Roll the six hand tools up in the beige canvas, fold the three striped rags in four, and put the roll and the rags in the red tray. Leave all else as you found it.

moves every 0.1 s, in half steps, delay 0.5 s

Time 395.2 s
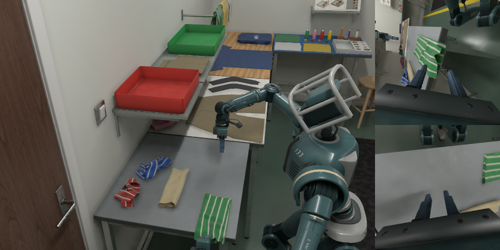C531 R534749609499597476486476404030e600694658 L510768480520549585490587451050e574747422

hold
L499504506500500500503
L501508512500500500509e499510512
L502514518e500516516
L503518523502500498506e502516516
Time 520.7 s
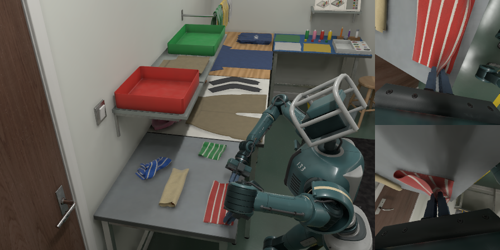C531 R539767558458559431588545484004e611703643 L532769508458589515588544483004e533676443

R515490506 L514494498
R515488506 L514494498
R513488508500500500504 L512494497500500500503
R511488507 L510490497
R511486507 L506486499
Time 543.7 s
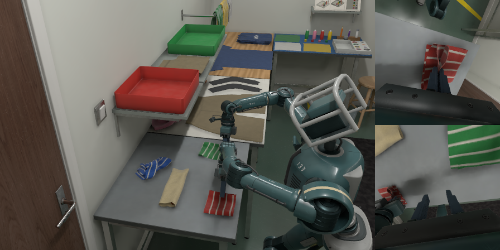C531 R539748609495597477530524592042e614693643 L530768544487584447481445419002e540702501

L500498498500500502510
L498496496500500502512
L498492498
L502490502500500500504
L503492508
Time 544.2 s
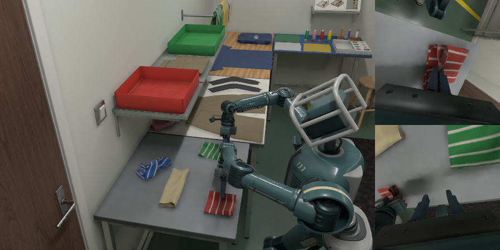C531 R539748609495597477530524592042e614693643 L530769545487583446481444419002e541704503

L504494515
L504494515
L503494512
L501494510
L501496506500500500503
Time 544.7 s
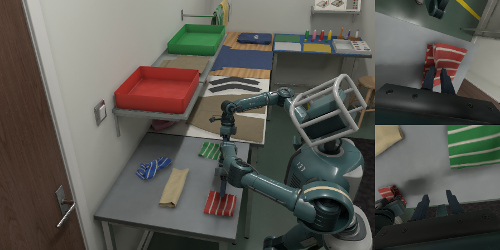C531 R539748609495597477530524592042e614693643 L530767545486583446481444419016e541702502

hold
L500500502
hold
hold
hold
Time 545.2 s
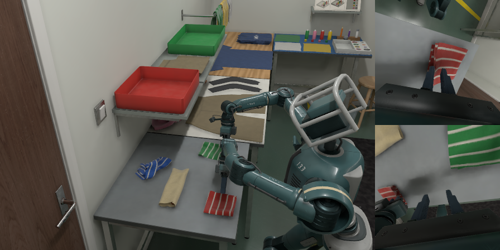C531 R539748609495597477530524592042e614693643 L531766549486583446481444419016e543702506

hold
L502490504504500498500
L501478506511500495500
L501466506519500494500
L498458504523498495504
L486454484527496495500
L476452463527494495503
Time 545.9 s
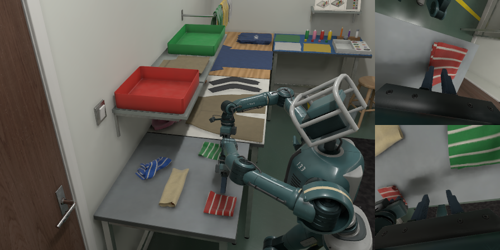C531 R539748609495597477530524592042e614693643 L531766549486583446481444419019e544702506

L468452448527494495500
L466456444527494495503
L464458442527494495500
L465460440525492495500
L465468436519490496500
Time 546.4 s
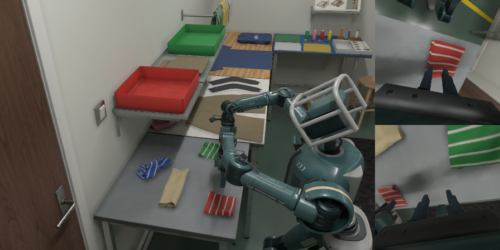C531 R539748609495597477530524592042e614693643 L530756549491592461480460411023e537695496

L464478431514490500504
L462488429510488501500
L462496427506484503500
L462500425502484504500
L463502423502484504503e512500431
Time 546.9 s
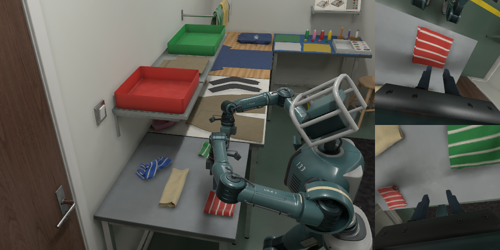C531 R539748609495597477530524592042e614693643 L521744534497599485484485402029e528689467

L463500423504484502500e516500431
L461500423504484502500e518504436
L461500423502486504500
L464500427502486504503
L466500432504486502500
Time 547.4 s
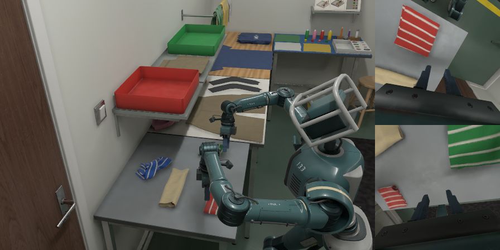C531 R539748609495597477530524592042e614693643 L511741514496600494497494400033e528690444

L469500438504486502500
L475500451502490502500
L484500466500494502500
L492500483500496502500
hold
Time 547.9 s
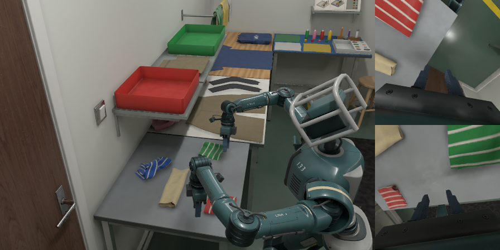C531 R539748609495597477530524592042e614693643 L500741493494600497512497401039e533691426

hold
hold
hold
R498500486502500500500
R496502469
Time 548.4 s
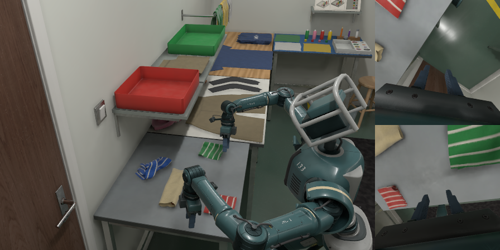C531 R539748609495597477530524592042e614693643 L494741481492600498520500402039e537693418

R491504453504498498500
R489504440506496499500
R486502430506498499500
R485504422508498499500
R485504420508498499500e439476469
R487504420506496499500e440476465
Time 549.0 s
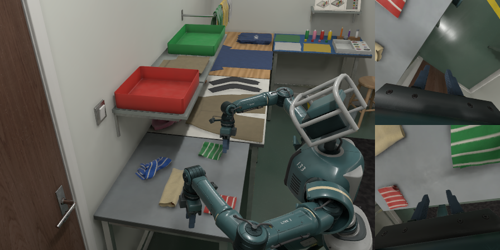C531 R538748606495597478530523592042e612692642 L495741481492600498520500402039e537693418

R485504420506496499500e438478461
R485506422508498499500
R485504420508498499500
R485504420506498499500
R485504422506498499500
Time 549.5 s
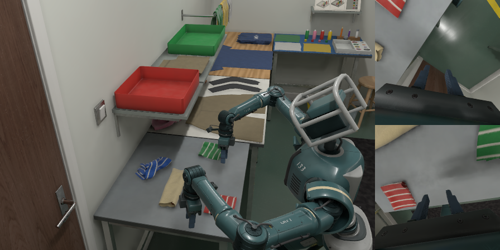C531 R534749587497599485528516595042e598688636 L494741481492600498520500402039e537693418

R485504422508496499500
R483504420508496499500
R485506420506498499500
R487508420506498499500e456492424
R487514420
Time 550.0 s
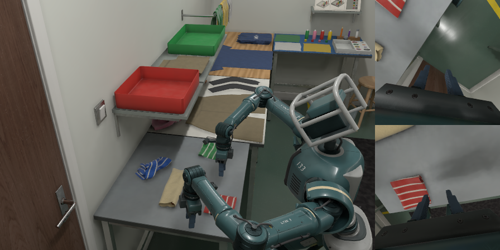C531 R530751564498600492526508596042e581683623 L495741481492600498520500402039e537693418

R487518420
R489524422
R491532435
R494538451
R497538473
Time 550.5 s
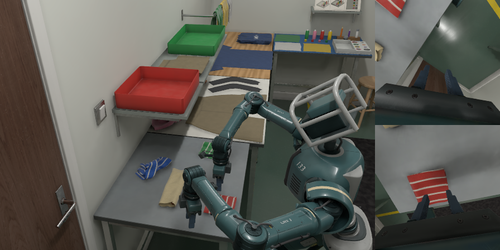C531 R526752542500600499524501597042e566681604 L495741481492600498520500402039e537693418

R501532492
R500518500
hold
hold
hold
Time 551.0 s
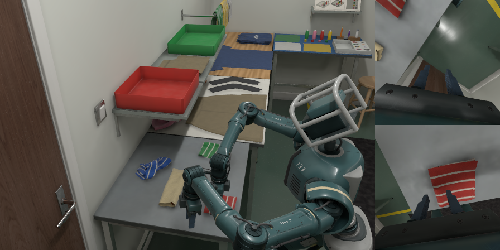C531 R523760523500600500523500597042e558685587 L495741481492600498520500402039e537693418

R500502500
R502504502
R502508502502500500500
R500510504
R500510502
R500510502
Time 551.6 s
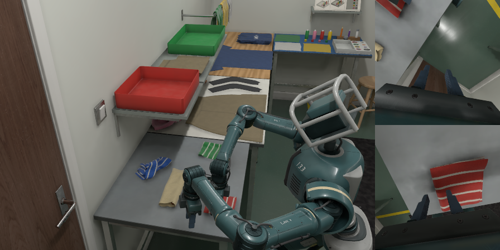C531 R523764522500600499523501597042e557688586 L495741481492600498520500402039e537693418

R502512502
R500512502
R500510502
R500510500
R502512500
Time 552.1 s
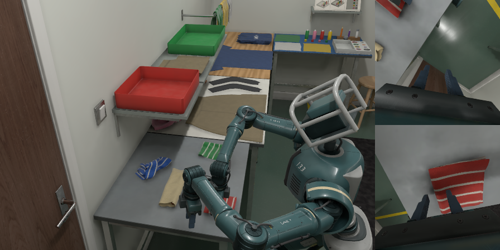C531 R523767523500600500523500597042e557689586 L495741481492600498520500402039e537693418

R500512500
R500512502
R500510502
R500510500
R500510500
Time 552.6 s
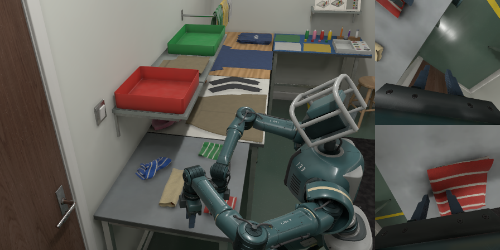C531 R523770523500600500523500597042e556690586 L495741481492600498520500402039e537693418

R500500500
hold
hold
hold
hold
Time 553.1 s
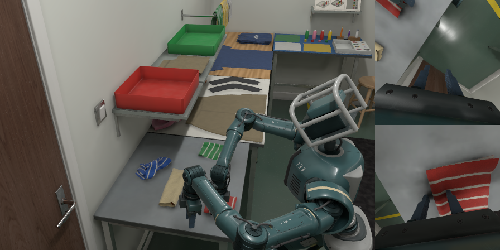C531 R523772523500600500523500597042e556692585 L495741481492600498520500402039e537693418

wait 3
R500502500
R500504500
R500504500500500500495
R500504502
R500504504500500500494
R502504504
R502502504498498500495
R501504506498500500492
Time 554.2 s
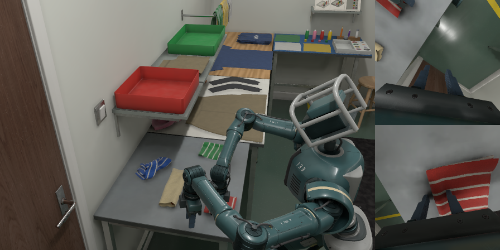C531 R523772523500600501523500597042e556692585 L495741481492600498520500402039e537693418

R502504504500500500490
R501504506500500500496
R501504508500500500497
R501504508
R501504506500500500490
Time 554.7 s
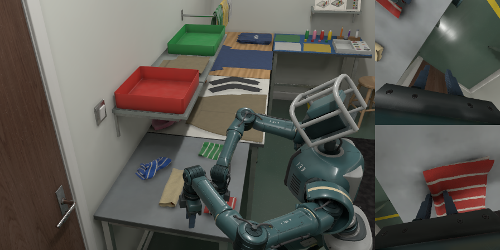C531 R523772524500600501523499597027e556691586 L495741481492600498520500402039e537693418

R501504506
R501504508500500500495
R501504508
R501504506
R501504508
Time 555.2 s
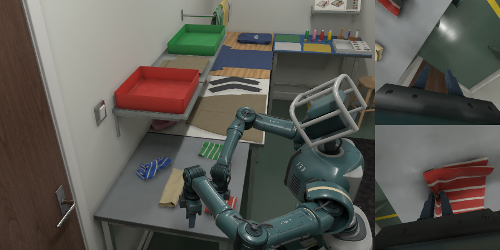C531 R524772526500600500523500597015e557691588 L495741481492600498520500402039e537693418

R501504508
hold
hold
hold
hold
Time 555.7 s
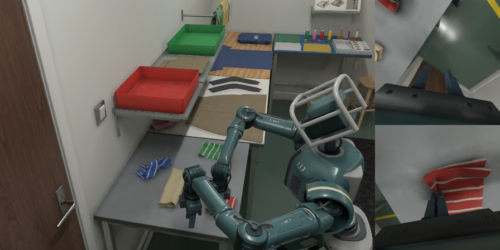C531 R524772527499600500523500597004e557691589 L495741481492600498520500402039e537693418

hold
R500492504
R501484506
R501472508500500498500
R503462508
R503454512
R502452518
R501452522
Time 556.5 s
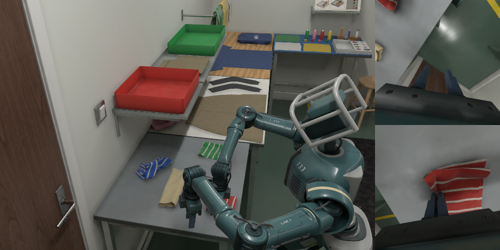C531 R524771528500600500523500597003e557691590 L495741481492600498520500402039e537693418

R503456525
R501456526
R501458528
R498460532
R496462536
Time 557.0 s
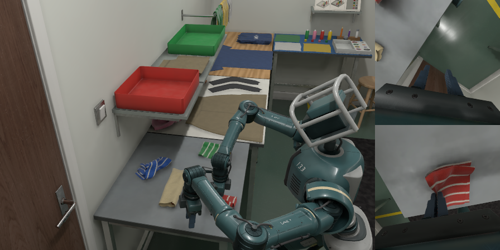C531 R525761531500600500523500597003e560685594 L495741481492600498520500402039e537693418

R493464540
R489466539
R485472541
R481478542
R475486543
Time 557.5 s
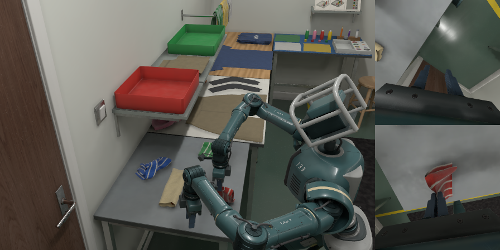C531 R525749539500600500523500597003e565680601 L495741481492600498520500402039e537693418

R471494543
R469502543
R467502544
R469502543
R471504543
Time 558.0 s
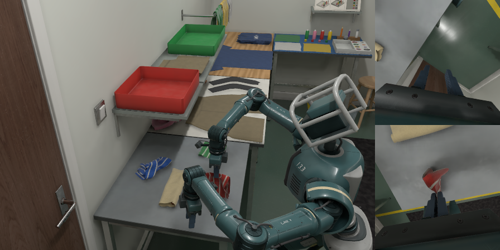C531 R522740550501600500523500597003e569678607 L495741481492600498520500402039e537693418

R475506545
R480508548
R489514547496500502500
R497520544492500503500e520514533
R503522541487500505500e526514537
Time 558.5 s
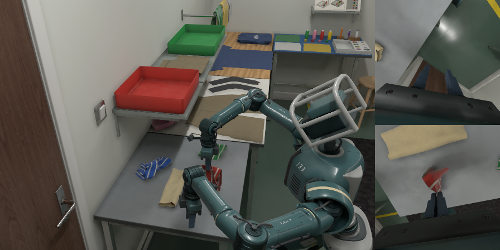C531 R514740562501600500523500597003e570680610 L495741481492600498520500402039e537693418

R509524541487500505500
R511526542486502502500
R509524541484500502500
R508524539483500504500
R510524539483500504500
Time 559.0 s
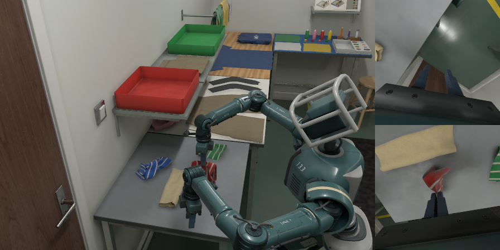C531 R509743575500600497523503597003e573684616 L494741481492600498520500402039e537693418

R510524539483500504500
R510526539483500504500
R510526539483500504500
R510528539483500504500
R508528537483500504500
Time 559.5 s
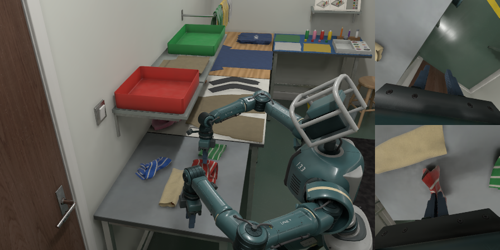C531 R512750586496598483523518596003e582690627 L495741481492600498520500402039e537693418

R508530537483500504500
R508530539486502502500
R510528537488500503500
R508528533490500503500
R506524531492500501500
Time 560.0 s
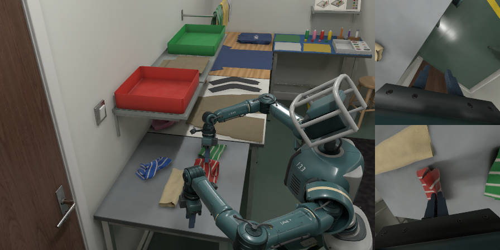C531 R515757597492594467522534592003e591698634 L495741481492600498520500402039e537693418

R505520523494500501500
R504514517496500502500
hold
R502502502
hold
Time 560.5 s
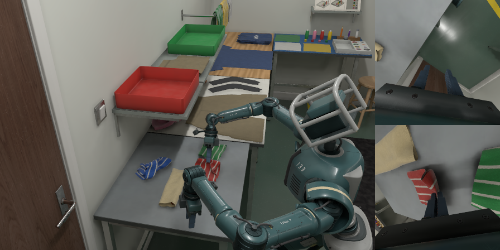C531 R517765607490589455521546586003e597705638 L495741481492600498520500402039e537693418

hold
hold
R500498502500500500507
R499496506500500500521
R501496508
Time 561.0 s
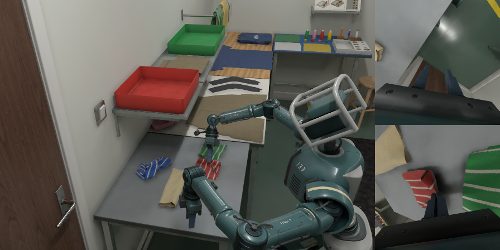C531 R518768611489587452520549585003e598707638 L495741481492600498520500402039e537693418

R501496506498500500515
R501496506
R502498504
hold
hold
R500490502502500500500
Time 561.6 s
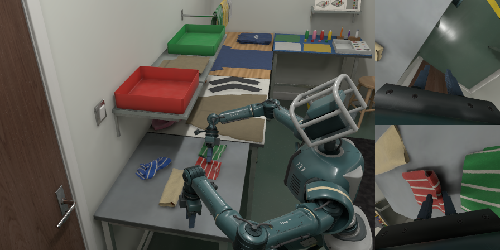C531 R518768612489587452520549585029e598707638 L495741481492600498520500402039e537693418

R502480504
R501472506
R501466506502500500500
R502462504508498501500e506472501
R504460502516496504503e508472503
